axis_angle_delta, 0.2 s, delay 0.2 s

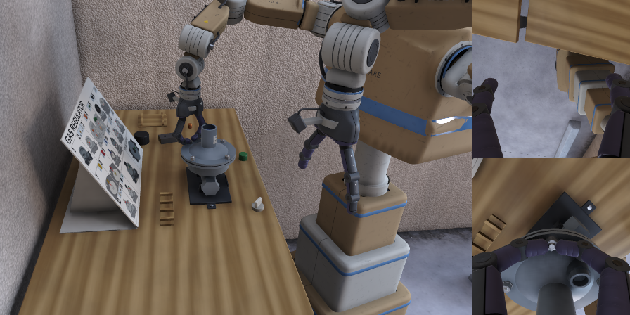R 455 -276 122, 0 -1 -100, -91 -42 1, 7, tips 0 -11 130, 0 12 131. L 398 294 321, 0 0 -100, 0 -100 0, 126, tips 0 75 146, 0 -74 147. Base. Camera 810 786 714, -38 -78 -49, -91 40 5

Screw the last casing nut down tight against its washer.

right position: -0.1 0.0 -0.1; rotation: -0.01 0.00 -1.00 17.3; gripper: 0.0; thumb: 0.0 2.2 -1.9; index: 0.0 -3.5 -3.2
left position: 0.0 0.0 0.0
base: 0.0 0.0 0.0
